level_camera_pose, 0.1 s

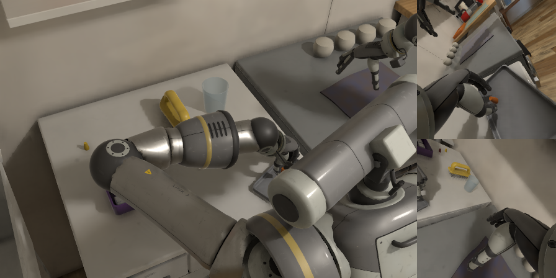R 373 719 878, 0 100 0, -77 0 64, 81, tips 13 -10 103, 18 89 104, 3 90 105, -11 90 102, -24 88 86. L 191 865 714, 0 100 0, -70 0 -72, 27, tips 13 -19 104, 20 -59 105, 5 -59 105, -8 -33 54, -18 -33 49. Camera 897, 1 73 68, 100 -1 0
R593680469500600500423500564081t500500500i500500500m500500500r500500500l500500500 L548716429500600500430500428027t500500500i500500500m500500500r500500500l500500500

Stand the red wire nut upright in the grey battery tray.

L544710429500600500433500426027r500500501
